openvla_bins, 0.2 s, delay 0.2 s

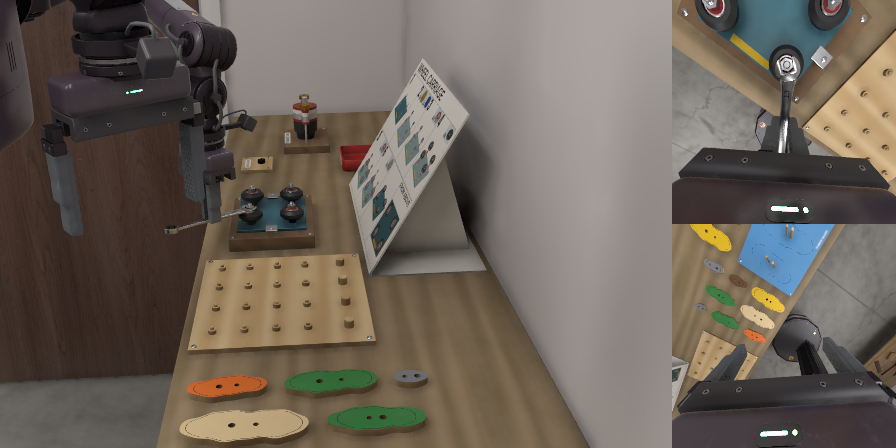R -182 -19 712, 2 92 39, -77 26 -59, 110. L -213 -18 1343, 2 92 39, 59 31 -75, 12. Base. Camera 571, -2 -92 -39

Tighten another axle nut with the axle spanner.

128 128 128 128 128 128 255 127 127 130 128 134 131 1 128 128 128
